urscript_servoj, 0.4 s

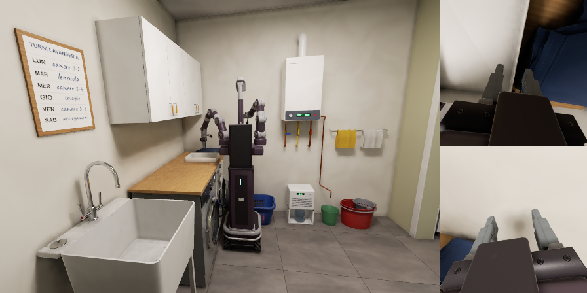R joints -23 -7 2 127 7 -21 -7, 496 -13 1349, 92 34 -21, 35 -94 1, 60. L joints 48 23 20 102 0 34 42, 319 474 1009, 1 1 -100, 100 -1 1, 34. Torso joints 771. Base. Camera -2005 -107 1484, 97 16 -19, 16 -99 -3
servoj([-0.4034, -0.1136, 0.0358, 2.2182, 0.1278, -0.3632, -0.1223]) # right
rq_move(92) # right
servoj([0.8339, 0.4000, 0.3430, 1.7827, 0.0036, 0.5972, 0.7275]) # left
rq_move(162) # left
set_torso([0.771])
set_base([0.000, 0.000, 0.0000])

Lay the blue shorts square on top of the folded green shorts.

servoj([0.8245, 0.4347, 0.3541, 1.7652, 0.0042, 0.5798, 0.7460]) # left
rq_move(186) # left
set_base([0.000, 0.000, -0.0003])
